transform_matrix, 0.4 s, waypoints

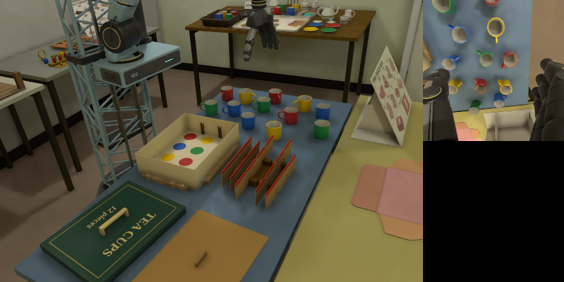R 537 345 272, 0 0 -100, 0 100 0, 152, tips 0 -92 176, 30 90 178, 0 90 178, -30 90 178. Base. Camera 1390 -925 767, -58 62 -52, 76 64 -8
matrix: -1.000 0.000 0.000 0.537 0.000 1.000 0.000 0.345 0.000 0.000 -1.000 0.272; gripper: 0.152; thumb: 0.000 -0.092 0.176; index: 0.030 0.090 0.178; middle: 0.000 0.090 0.178; ring: -0.030 0.090 0.178
base: 0.000 0.000 0.000

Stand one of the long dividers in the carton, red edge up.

base: -0.011 0.000 -0.022
